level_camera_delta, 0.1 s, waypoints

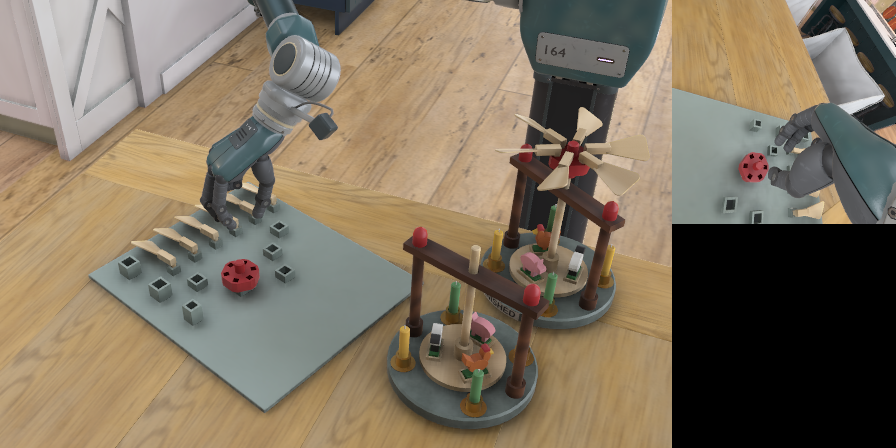R -130 719 937, 0 100 0, -91 0 -42, 27, tips 15 26 124, 24 68 125, 6 67 125, -10 40 66, -22 39 60. Base. Camera 869, 0 62 79, 100 0 0

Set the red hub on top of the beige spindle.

R488566507500505500501t500500500i500500500m500499500r500500500l500500500 B500500500
